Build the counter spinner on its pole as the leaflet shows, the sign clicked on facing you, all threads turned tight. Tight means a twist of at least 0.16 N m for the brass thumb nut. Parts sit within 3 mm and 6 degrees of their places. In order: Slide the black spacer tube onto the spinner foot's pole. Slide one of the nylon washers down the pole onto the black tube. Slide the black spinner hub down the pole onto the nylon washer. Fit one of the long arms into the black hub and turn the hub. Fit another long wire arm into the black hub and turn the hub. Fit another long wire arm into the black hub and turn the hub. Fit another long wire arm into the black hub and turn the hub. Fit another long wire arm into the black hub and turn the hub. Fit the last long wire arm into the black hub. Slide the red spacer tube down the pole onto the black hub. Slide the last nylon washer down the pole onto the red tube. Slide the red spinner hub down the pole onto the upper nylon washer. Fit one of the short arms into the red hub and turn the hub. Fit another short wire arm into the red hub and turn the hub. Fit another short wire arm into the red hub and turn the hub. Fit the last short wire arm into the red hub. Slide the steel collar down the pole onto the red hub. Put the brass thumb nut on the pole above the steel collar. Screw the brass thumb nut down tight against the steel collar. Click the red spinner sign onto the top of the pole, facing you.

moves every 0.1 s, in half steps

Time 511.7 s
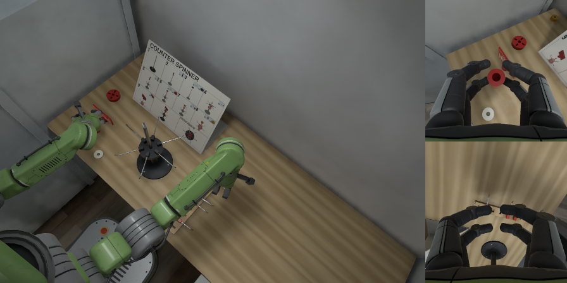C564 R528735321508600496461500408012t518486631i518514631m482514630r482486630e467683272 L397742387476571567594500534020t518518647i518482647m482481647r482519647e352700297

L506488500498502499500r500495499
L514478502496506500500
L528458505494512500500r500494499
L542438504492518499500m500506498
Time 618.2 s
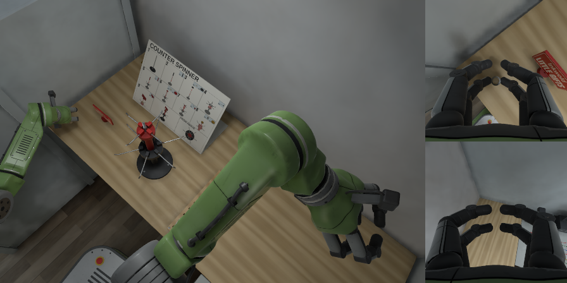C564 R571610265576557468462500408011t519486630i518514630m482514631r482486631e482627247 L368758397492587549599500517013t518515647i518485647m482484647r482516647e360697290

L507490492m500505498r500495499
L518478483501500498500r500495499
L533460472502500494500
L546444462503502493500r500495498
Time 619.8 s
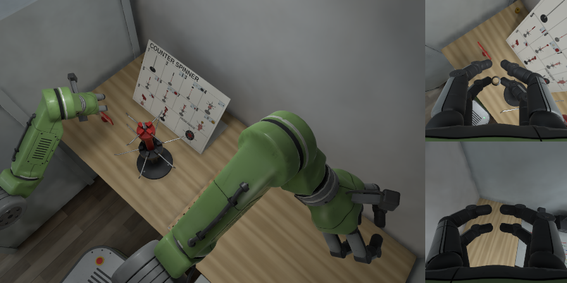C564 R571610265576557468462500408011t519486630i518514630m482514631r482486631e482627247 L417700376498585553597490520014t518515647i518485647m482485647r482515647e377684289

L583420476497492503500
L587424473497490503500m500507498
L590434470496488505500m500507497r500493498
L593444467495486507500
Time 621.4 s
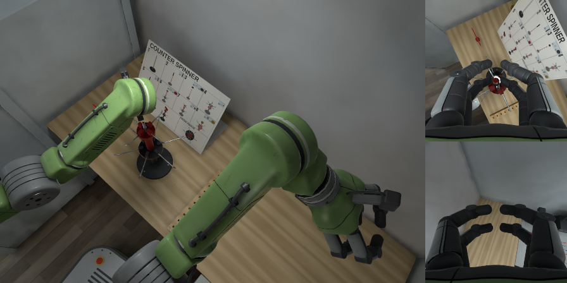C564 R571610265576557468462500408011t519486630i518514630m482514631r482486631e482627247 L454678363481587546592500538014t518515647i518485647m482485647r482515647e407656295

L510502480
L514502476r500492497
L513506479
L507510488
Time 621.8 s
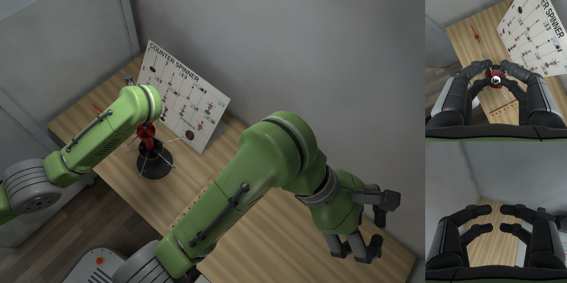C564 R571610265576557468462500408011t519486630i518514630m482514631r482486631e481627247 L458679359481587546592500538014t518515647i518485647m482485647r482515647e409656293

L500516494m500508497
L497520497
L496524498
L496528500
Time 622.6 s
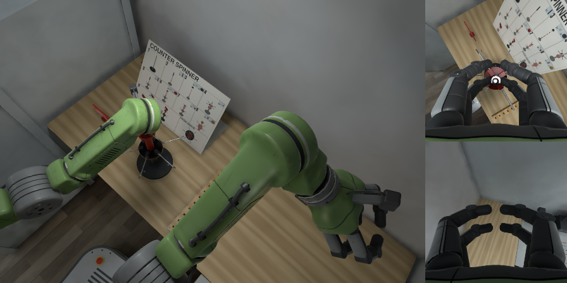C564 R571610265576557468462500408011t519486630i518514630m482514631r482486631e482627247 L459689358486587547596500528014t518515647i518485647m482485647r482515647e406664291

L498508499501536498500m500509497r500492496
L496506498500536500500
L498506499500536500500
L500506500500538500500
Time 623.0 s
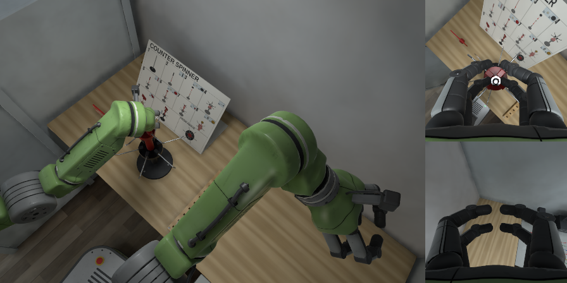C564 R571610265576557468462500408011t519486630i518514630m482514631r482486631e482627247 L459690358497587549600500506014t518515647i518485647m482485647r482515646e401669290

L501508498500532500500r500492497
L499508497500522500500
L496502498501514498500m500509497
hold
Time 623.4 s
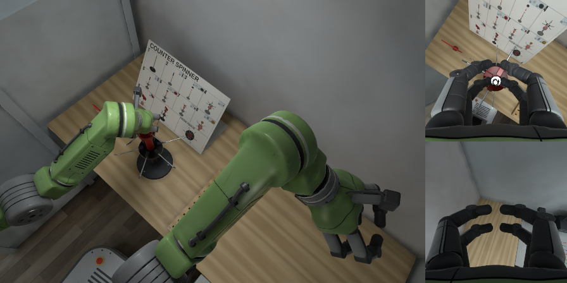C564 R571610265576557468462500408011t519486630i518514630m482514631r482486631e482627247 L460692358507587549599500485014t518515647i518485647m482485647r482515646e398673289

Lr500492498
hold
hold
hold
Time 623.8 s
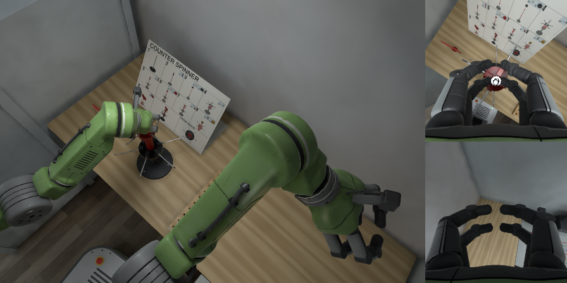C564 R571610265576557468462500408011t519486630i518514630m482514631r482486631e482627247 L460692358508587549599500484014t518515647i518485647m482485647r482515647e397673289

Lr500491497
L496500500
hold
hold
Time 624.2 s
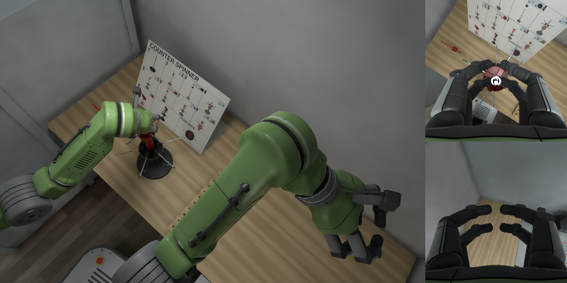C564 R571610265576557468462500408011t519486630i518514630m482514631r482486631e482627247 L460692358508587549599500484014t518515647i518485647m482485646r482515647e397673289

hold
hold
Lt500504500i500496500m500505498r500495498
Lt500509500i500491500m500499498r500501498
Lm500497498r500502498
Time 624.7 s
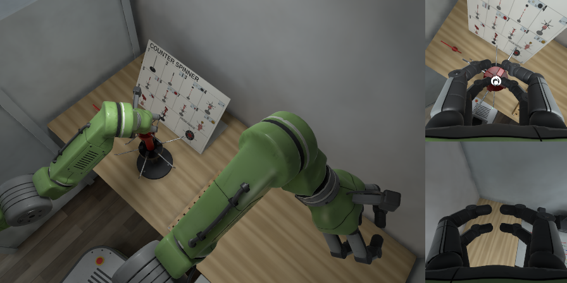C564 R571610265576557468462500408011t519486630i518514630m482514631r482486631e482627247 L460692358508587549599500484020t518518647i518482647m482485646r482516646e397673289

Lm500496499r500503499
Lm500495500r500504500
Lm500495501r500505501
Lm500495502r500505502
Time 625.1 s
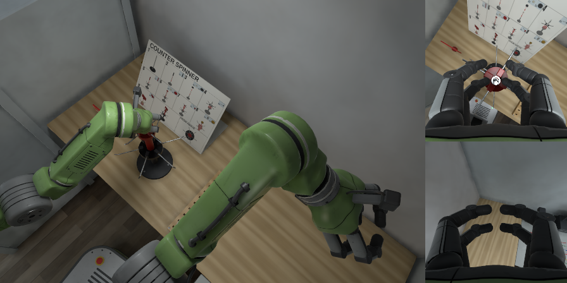C564 R571610265576557468462500408011t519486630i518514630m482514631r482486631e482627247 L460692359508587549599500484031t518524647i518477647m482480645r482520645e397673289

Lr500504501
Lm500498501
hold
hold
L496492498
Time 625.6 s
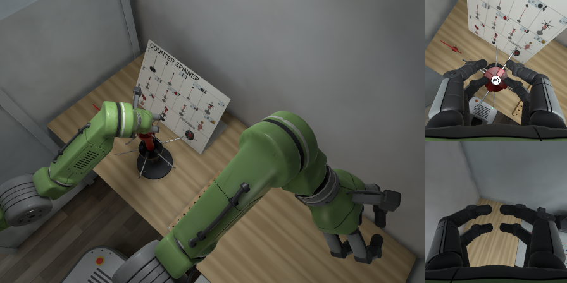C564 R571610265576557468462500408011t519486630i518514630m482514631r482486631e482627247 L460692359508587549599500484031t518524647i518476647m482477647r482524646e397673289

L496484498
L496474498
L496464498
L496460498
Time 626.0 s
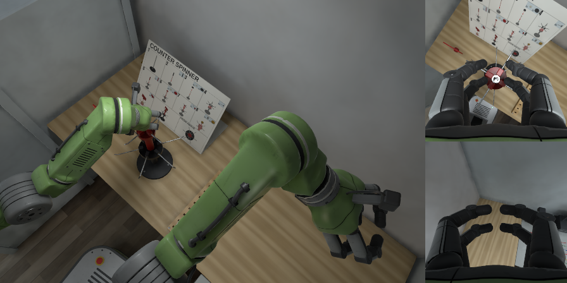C564 R571610265576557468462500408011t519486630i518514630m482514631r482486631e482627247 L460686358508587549599499484031t518524647i518476647m482477647r482524646e398670290

L496458498
L496470500
L497480501
L496490498
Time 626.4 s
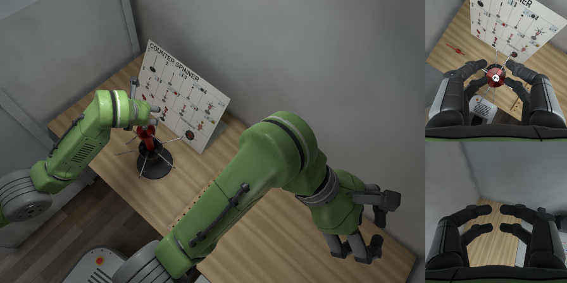C564 R571610265576557468462500408011t519486630i518514630m482514631r482486631e482627247 L460681359508587549599500484031t518524647i518476647m482477647r482524646e400667291

hold
hold
hold
B502502500
B507507500
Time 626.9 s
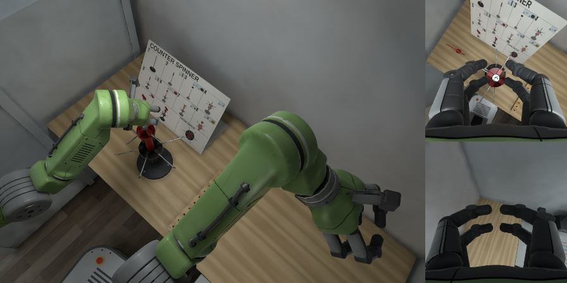C564 R571610265576557469462500408011t519486630i518514630m482514631r482486631e481627247 L460680359508587549599500484031t518524647i518476647m482477647r482524646e400666291

L497500503 B515514500
B524522500
B532530500
B538536500
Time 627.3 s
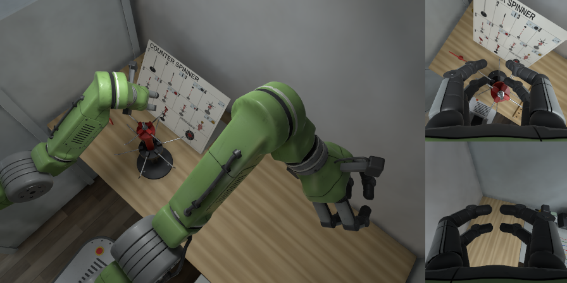C564 R568610280576557469462500408011t519486630i518514630m482514631r482486631e479627260 L457680373508587549599500484031t518524647i518476647m482477647r482524646e397666304

B543541500
B546544500
B548545500
B549546500
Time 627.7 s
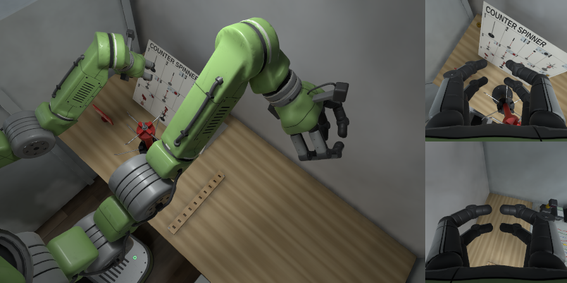C564 R563610308576557468462500408011t519486630i518514630m482514631r482486631e474627286 L452681401508587549599499484031t518524647i518476647m482477647r482524646e392666329

B548545500
L497498497 B545543499
B542539500
B537535500
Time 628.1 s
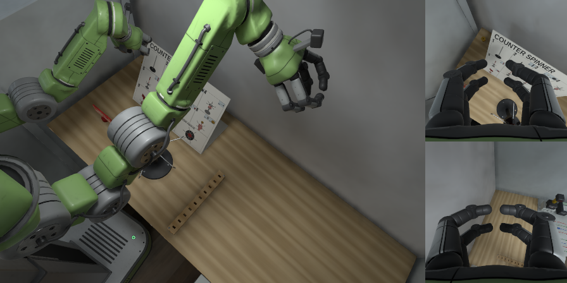C564 R558610333576557468461500408011t519486630i518514630m482514631r482486631e470627311 L447681427508587549599499484031t518524647i518476647m482477647r482524646e388666356

B530529500
B523522500
B515514500
B507506500
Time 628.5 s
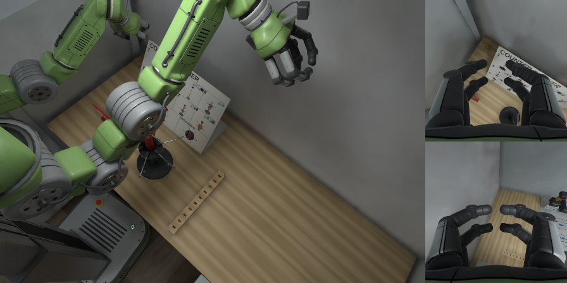C564 R555610346576557468461500408011t519486630i518514630m482514631r482486631e467627325 L444681439509587548599499484031t518524647i518476647m482477647r482524646e385666369

hold
hold
hold
hold
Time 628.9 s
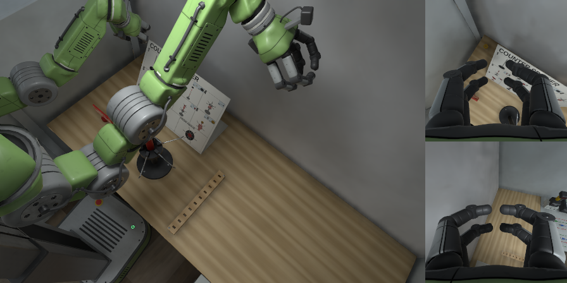C564 R556610343576557468461500408011t519486630i518514630m482514631r482486631e467627326 L445680437508587549599500484031t518524647i518476647m482477647r482524646e385666370

hold
hold
hold
hold
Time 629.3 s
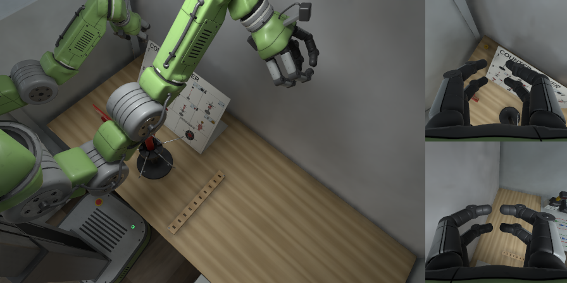C564 R556610345576557468461500408011t519486630i518514630m482514631r482486631e467627326 L445681439508587549599500484031t518524647i518476647m482477647r482524646e385666370

hold
hold
L494504509501500498500t500505500i500495500m500495500r500505500
L490512524t500506500i500494500m500493500r500506500
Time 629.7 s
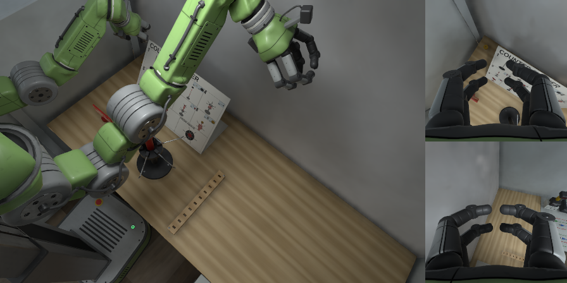C564 R556610344576557468461500408011t519486630i518514630m482514631r482486631e467627326 L445681439509587549599499484036t518526647i518474647m482475647r482526646e385667370

L484522545500502496500m500494500
L481530563500502494500r500503500
L478540580500502494500
L477548588500502494500
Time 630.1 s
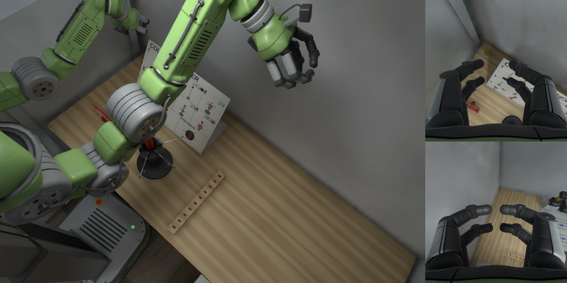C564 R556610345576557468461500408011t519486630i518514630m482514631r482486631e467627326 L442689454512587548598496483043t518530647i518471647m482470647r482530647e383669376

L476554590
L477560588
L481568583503500499500
L482576577504500502500
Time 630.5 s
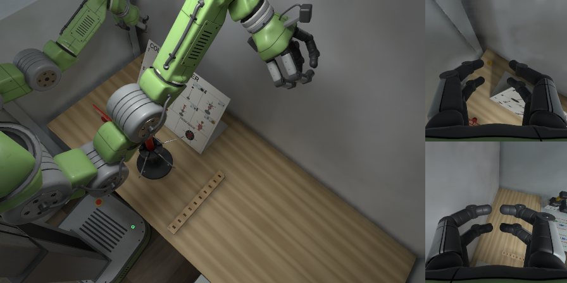C564 R556610344576557468461500408011t519486630i518514630m482514631r482486631e467627326 L438703472512587548598496482043t518530647i518470647m482470647r482530647e381671385

L484582567503500503500
L487584559503500503500
L489580547501500503500
L491570537501500503500
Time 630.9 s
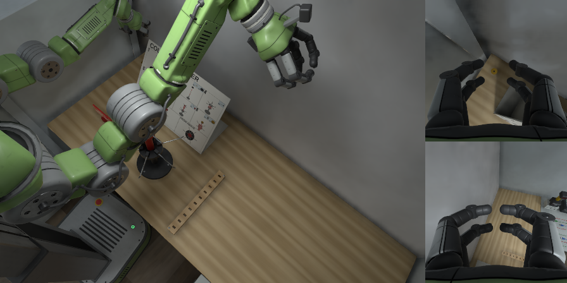C564 R556610345576557468462500408011t519486630i518514630m482514631r482486631e467627326 L436720484509587548599499483043t518530647i518470647m482470647r482530647e382670392

L493550523
L494530510502500501500
L495512502
hold
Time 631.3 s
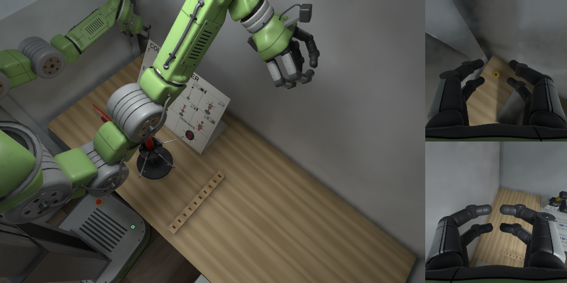C564 R556610345576557468461500408011t519486630i518514630m482514631r482486631e467627326 L435726487509587549599500483043t518530647i518470647m482470647r482530647e382669395

hold
hold
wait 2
L498498499
hold
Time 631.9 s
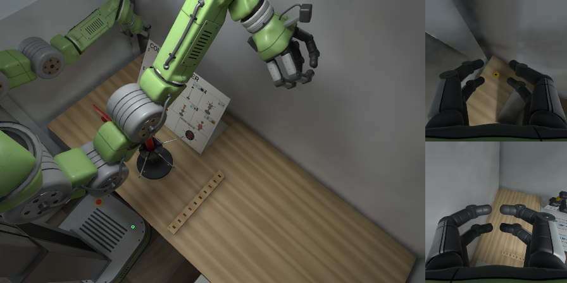C564 R556610345576557468461500408011t519486630i518514630m482514631r482486631e467627326 L435726487509587549599500483043t518530647i518470647m482470647r482530647e382669395

hold
hold
R496502498 L497500497
R496512498e503512503 L497510497e503506503
R496524498e503526503 L496524498e503522503
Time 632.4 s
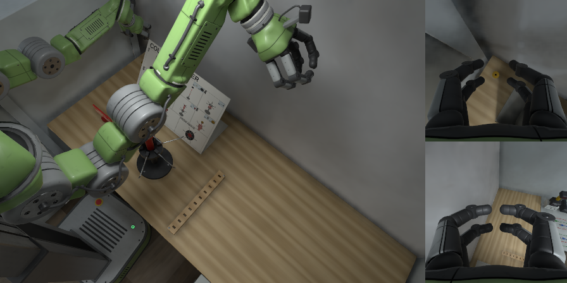C564 R556611344576557468461500408011t519486630i518514630m482514631r482486631e467628326 L435726487509587549599500483043t518530647i518470647m482470647r482530647e382669395

R496538498e503538503 L498538499e503534503
R498548499e501548503 L498548499e505538504
R498552499e501550503 L498552499e503540503
R496548498e501548503 L496548498e503542503
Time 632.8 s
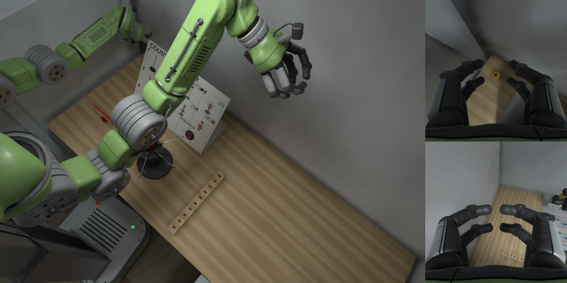C564 R556620345576557468461500408011t519486630i518514630m482514631r482486631e467638326 L436736487509587549599500483043t518530647i518470647m482470647r482530647e383678395

R494542498e501544503 L497542497e503542503
R494542498e501544503 L495542496e503540503
R497542497e503542503 L497542497e503538503
R498540499e503540503 L496540498e503538503
